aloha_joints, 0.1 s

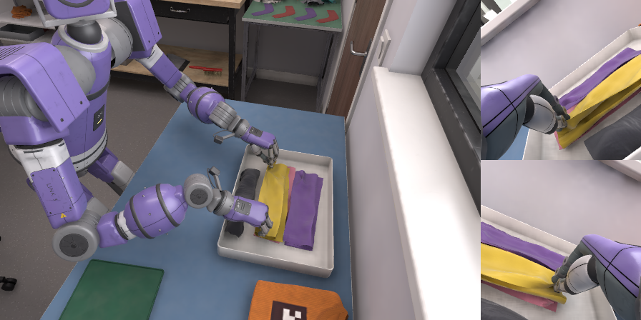R joints 38 23 -28 110 1 -57 46, 552 -112 51, 32 20 -93, 95 -8 31, 0, tips 12 41 125, 22 50 126, 4 51 127, -13 47 122. L joints 38 33 -36 115 -5 -56 46, 533 131 52, 39 -4 -92, -92 9 -39, 0, tips 15 -47 123, 23 -52 126, 5 -44 124, -13 -47 122. Torso joints 431. Base. Camera 582 -604 762, -14 71 -69, 97 23 3
[0.658, 0.570, -0.620, 2.000, -0.096, -0.976, 0.804, 0.00, 0.015, -0.047, 0.123, 0.023, -0.052, 0.126, 0.005, -0.044, 0.124, -0.013, -0.047, 0.122, 0.657, 0.410, -0.487, 1.913, 0.011, -0.992, 0.796, 0.00, 0.012, 0.041, 0.125, 0.022, 0.050, 0.126, 0.004, 0.051, 0.127, -0.013, 0.047, 0.122, 0.431, 0.000, 0.000, 0.000]

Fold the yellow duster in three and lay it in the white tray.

[0.643, 0.572, -0.617, 2.005, -0.113, -0.964, 0.811, 0.00, 0.020, -0.081, 0.103, 0.018, -0.028, 0.114, 0.005, -0.035, 0.118, -0.013, -0.048, 0.122, 0.648, 0.410, -0.487, 1.921, 0.001, -0.990, 0.797, 0.00, 0.020, 0.083, 0.101, 0.019, 0.027, 0.113, 0.005, 0.035, 0.118, -0.013, 0.047, 0.122, 0.431, 0.000, 0.000, 0.000]
